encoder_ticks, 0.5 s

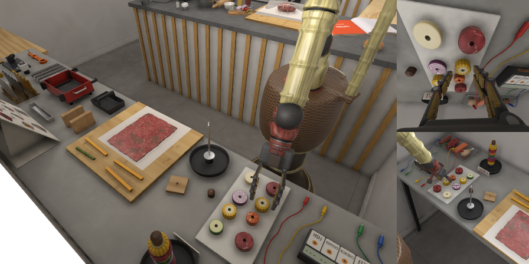R joints -25 16 37 99 165 2 -166, 610 269 59, 45 21 -87, -43 90 0, 58. Torso joints 257. Base. Camera 1024 493 759, -43 -59 -68, -78 62 -4
1768,2225,2468,3175,3926,2068,163,58,257,0,0,2048

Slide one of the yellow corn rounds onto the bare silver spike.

1770,2243,2483,3156,3916,2083,166,58,257,0,0,2048
